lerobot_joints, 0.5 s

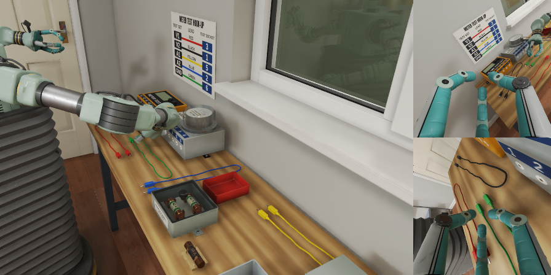R joints 69 67 -92 92 -55 58 -104, 473 -260 813, 11 80 -59, -8 -58 -81, 27, tips 0 -21 147, 19 10 147, -19 10 147. L joints 12 66 11 136 -101 48 -104, 442 233 1106, 67 -73 -15, -74 -67 0, 28, tips 0 22 147, 19 -11 146, -19 -11 146. Torso joints 299. Base. Camera -245 -1243 1397, 67 59 -45, 66 -75 0
{"right_j1.pos": 68.7, "right_j2.pos": 66.6, "right_j3.pos": -92.0, "right_j4.pos": 91.9, "right_j5.pos": -55.1, "right_j6.pos": 57.8, "right_j7.pos": -103.6, "right_grip.pos": 19, "right_thumb_x.pos": 0.0, "right_thumb_y.pos": -21.3, "right_thumb_z.pos": 146.5, "right_index_x.pos": 18.6, "right_index_y.pos": 10.3, "right_index_z.pos": 146.7, "right_middle_x.pos": -18.6, "right_middle_y.pos": 10.3, "right_middle_z.pos": 146.7, "left_j1.pos": 12.1, "left_j2.pos": 66.0, "left_j3.pos": 11.2, "left_j4.pos": 136.2, "left_j5.pos": -100.8, "left_j6.pos": 48.3, "left_j7.pos": -104.4, "left_grip.pos": 20, "left_thumb_x.pos": 0.0, "left_thumb_y.pos": 22.1, "left_thumb_z.pos": 146.8, "left_index_x.pos": 19.3, "left_index_y.pos": -10.8, "left_index_z.pos": 146.4, "left_middle_x.pos": -19.3, "left_middle_y.pos": -10.8, "left_middle_z.pos": 146.4, "t1.pos": 298.6, "forward.pos": 0.0, "left.pos": 0.0, "turn_left.pos": 0.0}

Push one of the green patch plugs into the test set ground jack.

{"right_j1.pos": 68.3, "right_j2.pos": 61.4, "right_j3.pos": -92.0, "right_j4.pos": 89.5, "right_j5.pos": -55.8, "right_j6.pos": 55.4, "right_j7.pos": -101.1, "right_grip.pos": 19, "right_thumb_x.pos": 0.0, "right_thumb_y.pos": -21.4, "right_thumb_z.pos": 146.5, "right_index_x.pos": 18.9, "right_index_y.pos": 10.5, "right_index_z.pos": 146.9, "right_middle_x.pos": -18.9, "right_middle_y.pos": 10.4, "right_middle_z.pos": 146.9, "left_j1.pos": 12.1, "left_j2.pos": 66.1, "left_j3.pos": 11.2, "left_j4.pos": 136.2, "left_j5.pos": -100.8, "left_j6.pos": 48.3, "left_j7.pos": -104.4, "left_grip.pos": 20, "left_thumb_x.pos": 0.0, "left_thumb_y.pos": 22.2, "left_thumb_z.pos": 147.1, "left_index_x.pos": 19.5, "left_index_y.pos": -10.6, "left_index_z.pos": 146.9, "left_middle_x.pos": -19.5, "left_middle_y.pos": -10.6, "left_middle_z.pos": 147.0, "t1.pos": 298.6, "forward.pos": 0.2, "left.pos": 0.2, "turn_left.pos": 0.0}
